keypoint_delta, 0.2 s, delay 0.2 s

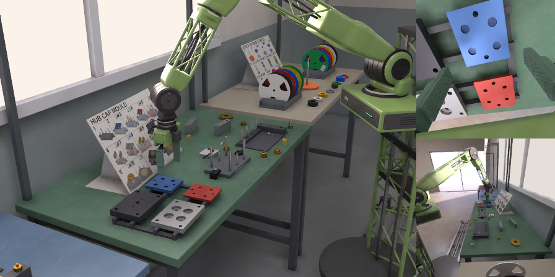R -145 683 1475, 1 100 0, 41 0 91, 104. Base. Camera 788, -1 37 93, 100 2 0

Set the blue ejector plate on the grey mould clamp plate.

R499533498496500501500500500 B500500500
